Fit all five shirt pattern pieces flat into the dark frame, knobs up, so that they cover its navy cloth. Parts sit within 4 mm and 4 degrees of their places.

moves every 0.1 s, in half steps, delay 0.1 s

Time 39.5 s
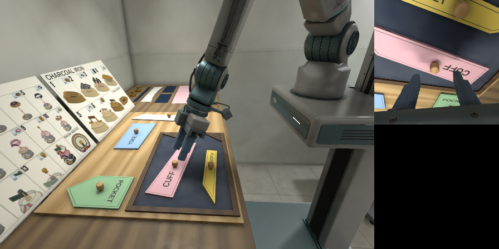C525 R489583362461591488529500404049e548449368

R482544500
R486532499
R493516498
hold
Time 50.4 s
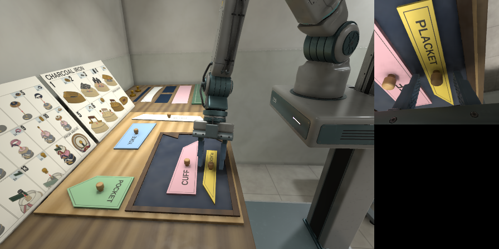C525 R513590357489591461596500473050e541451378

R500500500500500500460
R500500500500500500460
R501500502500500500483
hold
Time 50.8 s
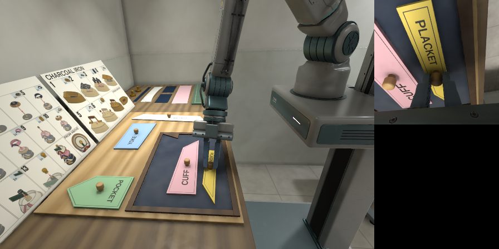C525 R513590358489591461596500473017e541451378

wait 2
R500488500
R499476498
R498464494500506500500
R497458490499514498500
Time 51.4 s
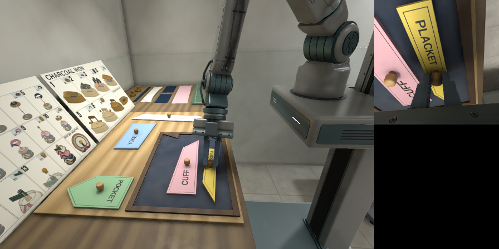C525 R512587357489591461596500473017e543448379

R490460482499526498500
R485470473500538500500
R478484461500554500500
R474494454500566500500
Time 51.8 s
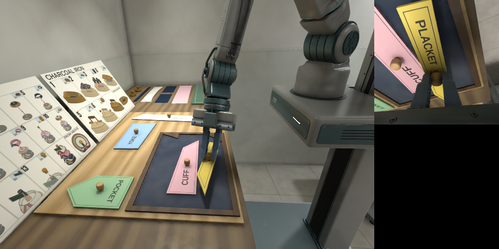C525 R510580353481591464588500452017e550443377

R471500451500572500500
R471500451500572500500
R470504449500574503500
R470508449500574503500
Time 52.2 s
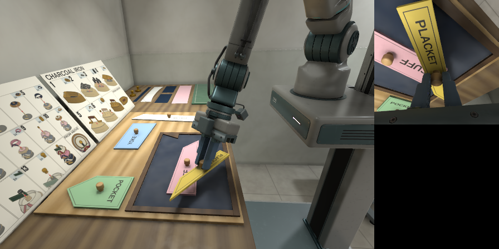C525 R503580341464591480547499411017e558446361

R473514450500574500500
R473518452500570500500
R476522460500560500500
R484522466500548500500
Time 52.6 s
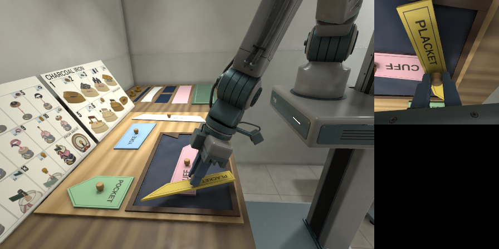C525 R498584331459591500498500400017e566455343

R489518478500532500500
R492512488500520503500
R496506495
hold
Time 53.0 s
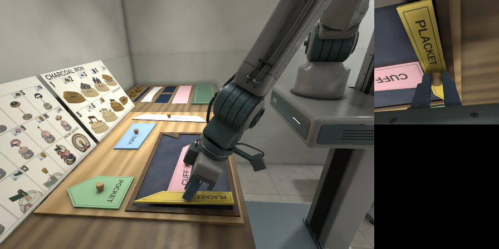C525 R496587328459591507481500402017e569461336

R500498500500500500500
hold
R500500500
hold
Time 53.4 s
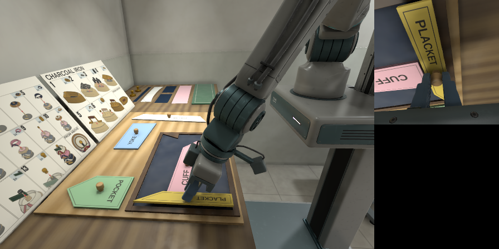C525 R496586328459591508481500402017e569461336

hold
hold
R498500501
hold
hold
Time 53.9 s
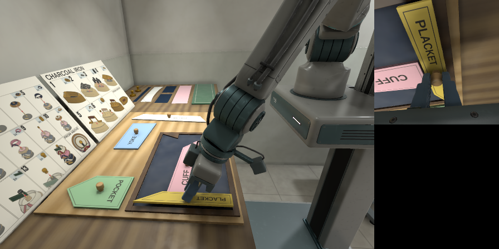C525 R496587328459591508481500402017e569461336

hold
R500500503
R497502505500500503500
R497504505
R498506504501502502500
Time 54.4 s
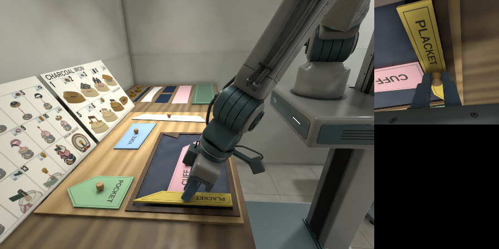C525 R495587329458590507481499402017e569462336

R498508501
R500512500
R503508497
R503504495
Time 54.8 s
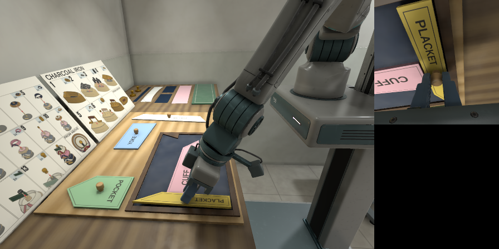C525 R495589329458590508480500402017e569464334

R502502496
R500504500500500497500
R500506500
R500506500500500497500
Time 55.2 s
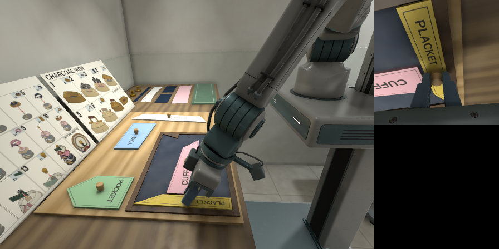C525 R495590328459591508480500402017e568464335

hold
hold
R500502500499500498517
hold
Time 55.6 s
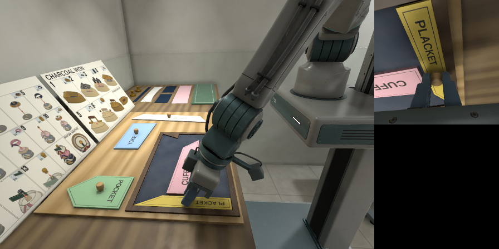C525 R495590328459591509480500402017e568464335

hold
hold
R501494502500500500516
R501476502
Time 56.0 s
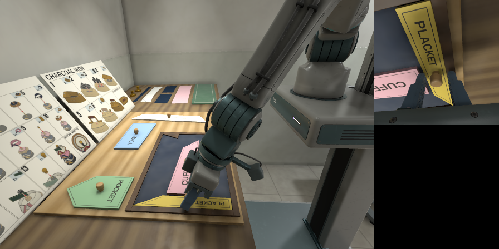C525 R496590328460591508480500402050e567464335

R500456503500498500500
R499450511500494500500
R501458526500488500500
R503470550502476499500
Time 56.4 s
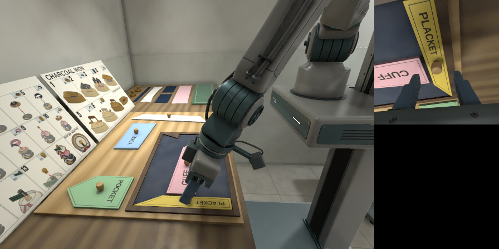C525 R496582330460591507483500401050e569456340

R504480576502464499500
R506492603499452498500
R508500617499444498500
R508504608499446498500e439470607
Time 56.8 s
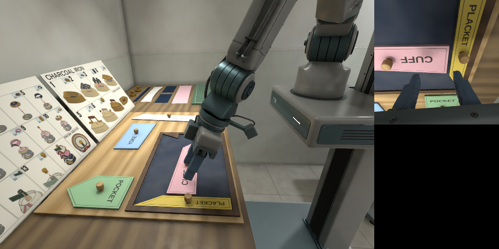C525 R497579350460592493517500402050e558446359

R509506587500456497500e452484588
R508506559502468499500e465492564
R504502539500480500500e478496542
R503502519e488498520
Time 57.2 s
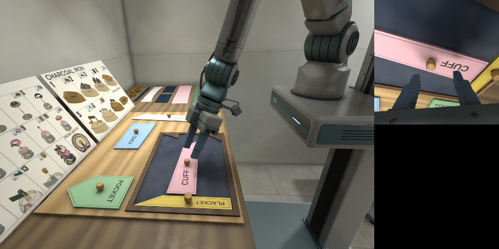C525 R498580364464592484540500408050e551444374

hold
hold
hold
hold
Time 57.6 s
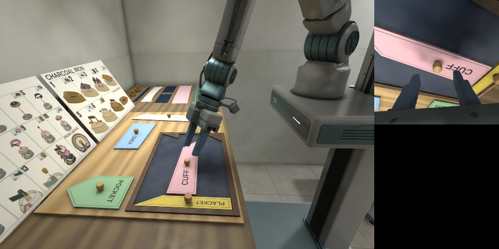C525 R499580365464592483542500409050e550444374

hold
R502500499
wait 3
R496510498
R492522494
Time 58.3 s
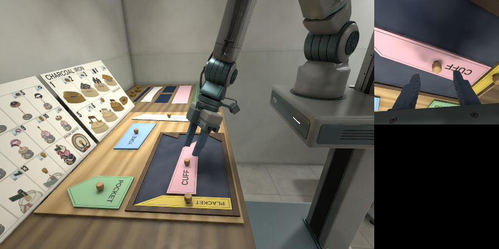C525 R499581365464592483542500409050e550444374

R487534490
R485540492
R485536495
R489528496
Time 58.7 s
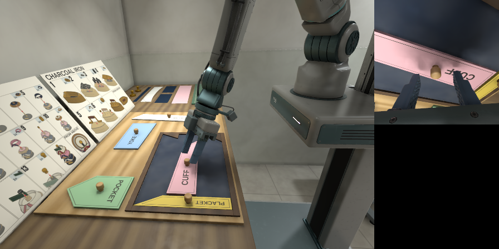C525 R496588363464592483542500409050e545451370

R494514500
hold
R500500500
R500500500500500500460
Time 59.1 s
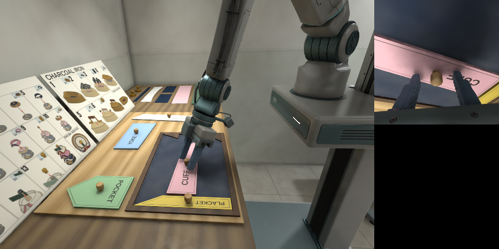C525 R495590363464592483542500409050e544453369

R500500500500500500460
R500500500500500500460
R500500500500500500483
hold
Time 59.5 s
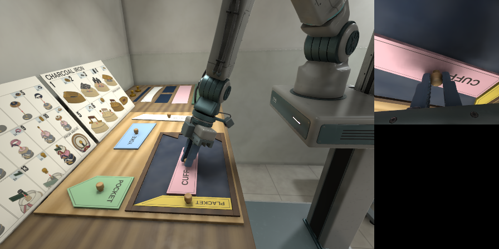C525 R495590363464592483542500409017e544453369

hold
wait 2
R514498498
R529496497
R544496494
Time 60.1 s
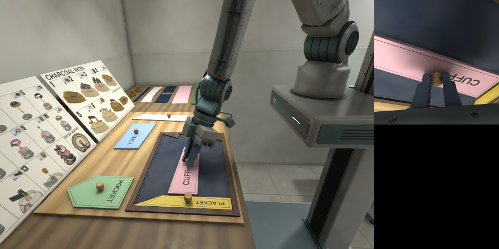C525 R499590362464592483542500409017e545452367

R554498493
R562498492
R562498492
R550500494e531498468
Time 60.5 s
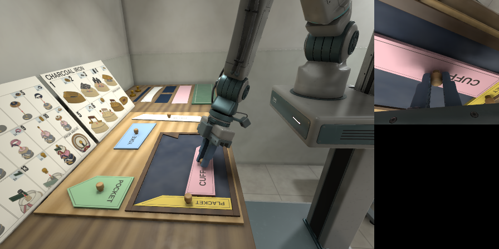C525 R511590360464592483542500409017e552451360

R539500496e523500475
R525500495e515500484
R513500494
R505504496
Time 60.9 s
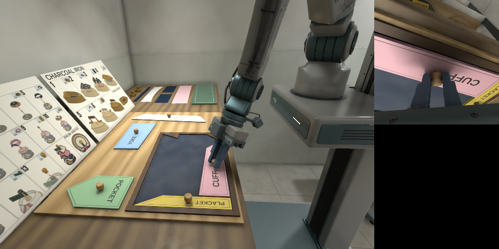C525 R516590359464592483542500409017e556451356

R502504499
hold
hold
R500500500500500500516
hold
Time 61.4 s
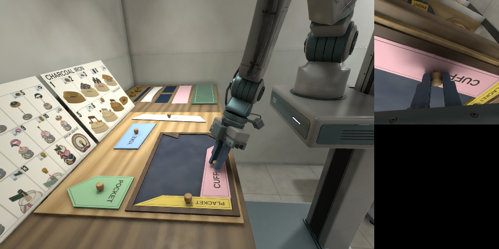C525 R516590359464592483542500409017e556451355

hold
hold
R500496500500500500517
R500476500
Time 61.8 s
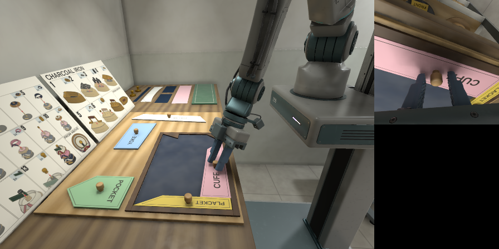C525 R516590359464592483542500409046e556451356

R500458503
R498452513
R491460523500498500500
R481470545500496500500
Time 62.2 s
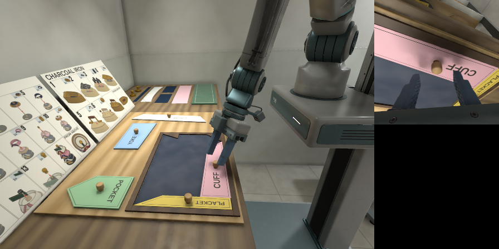C525 R515582361464592483542500409050e559443363

R472480569500494500500
R463488595498492501500e458490580
R454494613498492501500e452498591
R450498624500490500500e451504600
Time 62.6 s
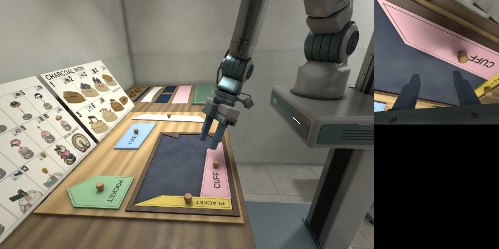C525 R509578376464592481546500411050e551440380

R450500627500490500500
R450500627498490501500
R450500627498490501500e468516595
R450500629500490500500e471522580
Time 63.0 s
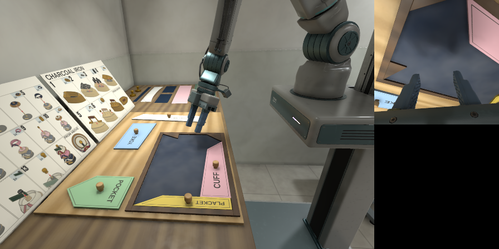C525 R498578403465591478553499415050e543443402

R452500628501490502500
R450502627500490503500
R450502627498490501500
R450504624500490500500
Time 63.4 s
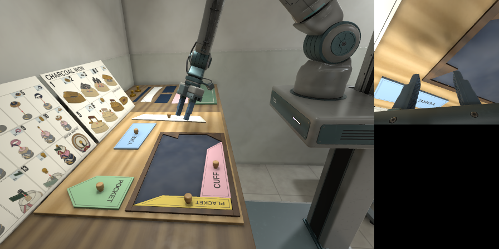C525 R488578430466591475559500419050e537450416

R454506618501490502500
R461506602501492502500
R468506583498494501500
R479504555
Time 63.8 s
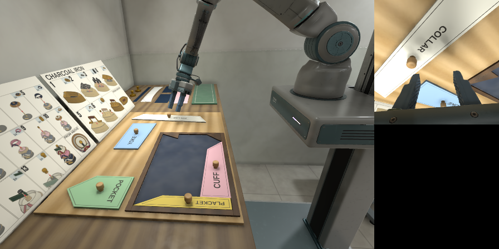C525 R479580453468591473564500423050e531459426

R487504534501498502500
hold
R498500504
hold
